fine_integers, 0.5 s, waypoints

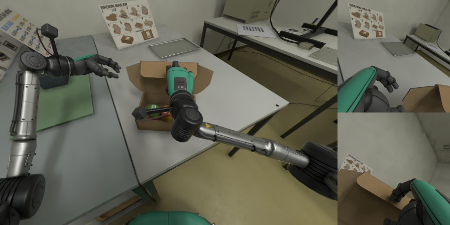R 569 -7 906, 76 10 -64, 65 -4 76, 40, tips 15 21 124, 24 73 125, 6 79 123, -10 39 63, -21 39 58. L 638 207 902, 9 -82 -56, -99 -12 2, 35, tips 15 -22 124, 24 -71 125, 6 -72 125, -10 -40 66, -22 -39 60. Base. Head 0 34. Camera 201 0 1172, 65 0 -76, 0 -100 0
56864,-748,90621,17332,17404,9025,4010,1511,2118,12390,2370,7340,12509,595,7917,12300,-967,3905,6347,-2115,3930,5800,63844,20710,90210,17528,-15357,9061,3481,1527,-2185,12440,2366,-7146,12513,611,-7187,12546,-986,-4017,6604,-2170,-3880,5975,0,0,0,-18,6008

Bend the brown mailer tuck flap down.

54197,-3499,94113,16561,20087,8228,3505,1503,2207,12396,2366,7116,12519,602,7241,12497,-970,4023,6517,-2076,3894,5930,63868,20713,90181,17529,-15353,9057,3491,1531,-2139,12429,2369,-7164,12517,608,-7175,12490,-990,-4044,6593,-2149,-3922,5955,-5,-4,-1,-24,6016
